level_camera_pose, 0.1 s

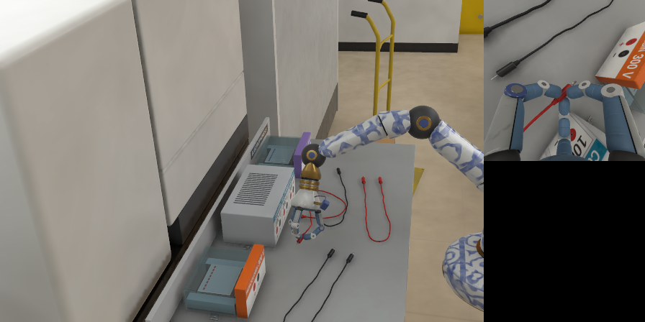R 100 1043 1458, -22 86 -47, -98 -20 8, 10, tips 0 -13 132, 10 6 131, -12 7 132. Base. Camera 1109, -3 47 88, 100 7 0
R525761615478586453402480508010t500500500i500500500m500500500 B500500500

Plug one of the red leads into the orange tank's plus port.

R522759605468583454407482532000t500508494i496497498m508491491
